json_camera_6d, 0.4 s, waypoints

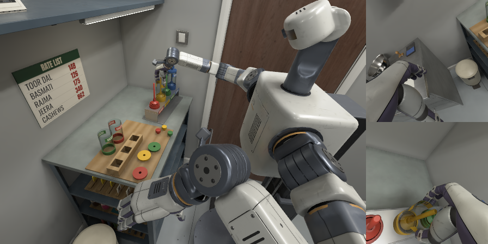R -145 -259 1168, -7 79 61, -59 -53 61, 59, tips 12 10 124, 24 83 125, 6 84 125, -10 42 57, -21 40 52. L -62 200 396, -7 79 61, 99 11 -2, 96, tips 15 12 123, 21 -106 124, 4 -106 125, -13 -107 122, -28 -104 102. Base. Camera 1589, 7 -79 -61
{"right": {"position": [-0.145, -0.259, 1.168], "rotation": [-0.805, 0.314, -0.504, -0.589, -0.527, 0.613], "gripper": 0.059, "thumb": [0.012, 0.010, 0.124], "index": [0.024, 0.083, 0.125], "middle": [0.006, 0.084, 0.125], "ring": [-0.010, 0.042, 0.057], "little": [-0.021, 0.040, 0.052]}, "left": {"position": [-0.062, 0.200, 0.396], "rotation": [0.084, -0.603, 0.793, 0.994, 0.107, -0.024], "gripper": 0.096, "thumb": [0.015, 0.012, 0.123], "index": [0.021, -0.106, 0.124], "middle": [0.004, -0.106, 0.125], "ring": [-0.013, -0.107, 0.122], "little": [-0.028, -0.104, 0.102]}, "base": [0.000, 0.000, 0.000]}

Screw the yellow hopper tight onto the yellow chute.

{"right": {"position": [-0.145, -0.260, 1.169], "rotation": [-0.971, 0.091, -0.220, -0.230, -0.607, 0.761], "gripper": 0.042, "thumb": [0.022, 0.040, 0.119], "index": [0.022, 0.068, 0.124], "middle": [0.005, 0.068, 0.121], "ring": [-0.011, 0.042, 0.057], "little": [-0.022, 0.042, 0.051]}, "left": {"position": [-0.062, 0.200, 0.397], "rotation": [0.084, -0.603, 0.793, 0.994, 0.108, -0.024], "gripper": 0.096, "thumb": [0.015, 0.012, 0.123], "index": [0.021, -0.106, 0.124], "middle": [0.004, -0.106, 0.125], "ring": [-0.013, -0.107, 0.122], "little": [-0.028, -0.104, 0.102]}, "base": [0.000, 0.000, 0.000]}
